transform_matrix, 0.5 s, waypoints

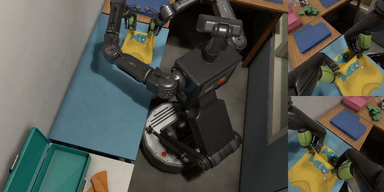R 438 10 919, -12 48 -87, 76 -52 -40, 2, tips 15 35 126, 21 52 126, 5 52 126, -12 48 122, -28 49 109. L 511 76 920, -45 19 -87, -40 83 39, 1, tips 17 -37 125, 21 -54 127, 5 -53 126, -13 -48 122, -28 -49 109. Base. Camera -374 745 2234, 34 -32 -89, -58 -81 7
right matrix: 0.642 0.756 -0.125 0.438 0.705 -0.520 0.482 0.010 0.300 -0.398 -0.867 0.919; gripper: 0.002; thumb: 0.015 0.035 0.126; index: 0.021 0.052 0.126; middle: 0.005 0.052 0.126; ring: -0.012 0.048 0.122; little: -0.028 0.049 0.109
left matrix: -0.799 -0.399 -0.449 0.511 -0.522 0.832 0.189 0.076 0.298 0.386 -0.873 0.920; gripper: 0.001; thumb: 0.017 -0.037 0.125; index: 0.021 -0.054 0.127; middle: 0.005 -0.053 0.126; ring: -0.013 -0.048 0.122; little: -0.028 -0.049 0.109
base: 0.000 0.000 0.000

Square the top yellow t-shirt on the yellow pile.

right matrix: 0.643 0.755 -0.125 0.455 0.705 -0.520 0.483 -0.011 0.300 -0.398 -0.867 0.896; gripper: 0.000; thumb: 0.020 0.074 0.107; index: 0.019 0.029 0.116; middle: 0.005 0.041 0.120; ring: -0.012 0.047 0.122
left matrix: -0.800 -0.401 -0.446 0.528 -0.522 0.831 0.190 0.055 0.295 0.385 -0.874 0.898; gripper: 0.000; thumb: 0.020 -0.073 0.107; index: 0.019 -0.032 0.116; middle: 0.005 -0.042 0.121; ring: -0.012 -0.047 0.122
